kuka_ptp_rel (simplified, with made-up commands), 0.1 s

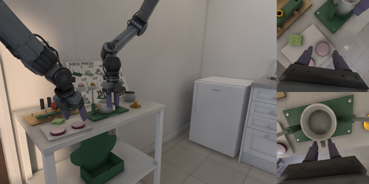R joints 43 7 -117 83 -50 -43 -17, 189 -2 65, 1 0 -100, 0 -100 0, 35. L joints 2 55 -82 100 4 -23 -150, 173 204 62, 24 -35 -90, -82 -57 0, 67. Torso joints 749. Base. Camera -475 495 334, 68 -70 -24, -72 -70 1

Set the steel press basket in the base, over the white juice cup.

R: PTP_REL {A1 0.76, A2 1.27, A3 -0.52, A4 2.96, A5 -0.58, A6 -1.33, A7 1.33}
L: PTP_REL {A1 0.00, A2 -0.07, A3 -0.01, A4 -0.11, A5 0.01, A6 0.04, A7 -0.01}
